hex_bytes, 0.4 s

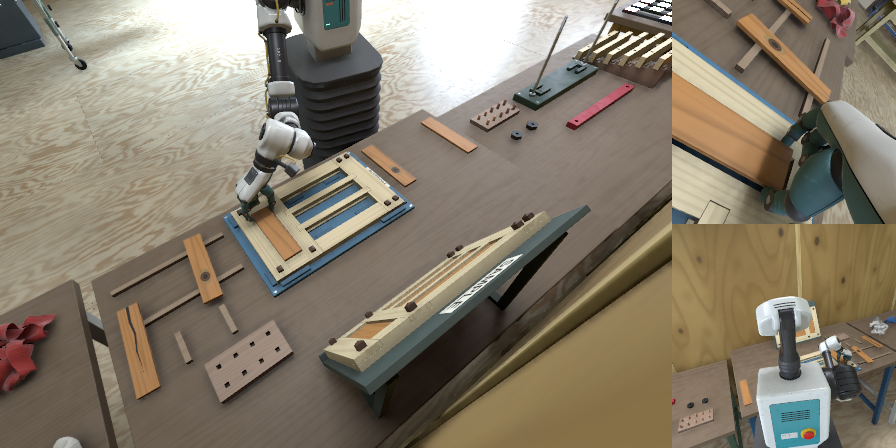R -253 693 593, 0 100 0, -81 0 -58, 31, tips 15 16 124, 15 79 125, 6 44 67, -10 41 59, -22 41 53. Base. Camera 1560, -5 79 61, 100 6 0

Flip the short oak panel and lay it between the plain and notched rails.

7B17D880C804800826D47800800800800800800800800800800800800800800800800800800
